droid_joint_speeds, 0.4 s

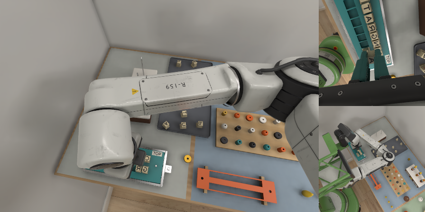R joints 6 71 -98 117 -110 92 26, 538 293 901, 1 -1 -100, 100 -8 1, 15. Torso joints 451. Base. Head 11 64. Camera 503 207 1350, 43 8 -90, 19 -98 0

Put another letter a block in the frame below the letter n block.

[-0.08, -0.11, -0.20, -0.08, -0.19, -0.15, -0.12, 0.92, 0.000, 0.000, 0.000, 0.000, 0.00, 0.00]
